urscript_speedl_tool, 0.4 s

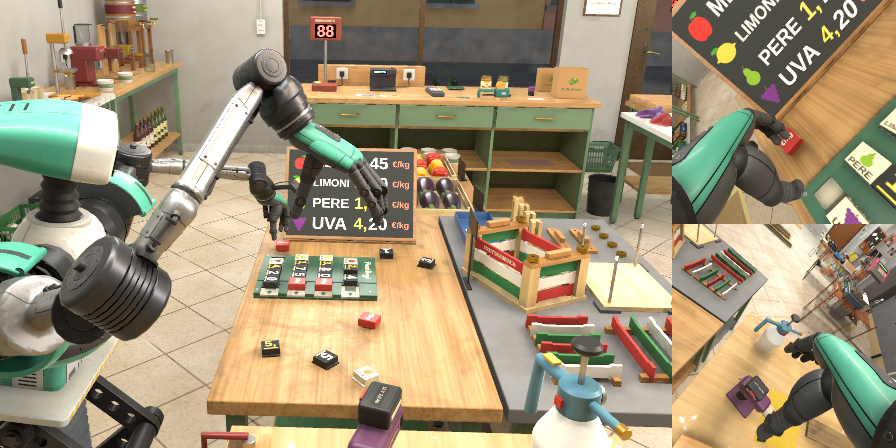R 5 313 895, 0 100 0, 100 0 -2, 96, tips 15 -12 123, 21 106 124, 4 106 125, -13 107 122, -28 104 102. L -156 691 1795, 1 100 -1, -28 -1 -96, 57, tips 15 -11 124, 24 -83 125, 7 -83 125, -10 -40 66, -21 -40 59. Base. Camera 775, 1 35 94, 100 -2 0

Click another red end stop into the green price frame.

speedl(in_tool([0.000, 0.000, 0.000, 0.00, 0.00, 0.00]), a=5) # right
rq_move(0) # right
set_thumb([0.000, 0.000, 0.000]) # right
set_index([0.000, 0.000, 0.000]) # right
set_middle([0.000, 0.000, 0.000]) # right
set_ring([0.000, 0.000, 0.000]) # right
set_little([0.000, 0.000, 0.000]) # right
speedl(in_tool([-0.027, -0.123, 0.022, 0.00, 0.01, -0.74]), a=5) # left
rq_move(103) # left
set_thumb([0.000, 0.000, 0.000]) # left
set_index([0.000, 0.000, 0.000]) # left
set_middle([0.000, 0.000, 0.000]) # left
set_ring([0.000, 0.000, 0.000]) # left
set_little([0.000, 0.000, 0.000]) # left
set_base([0.000, 0.000, 0.000])
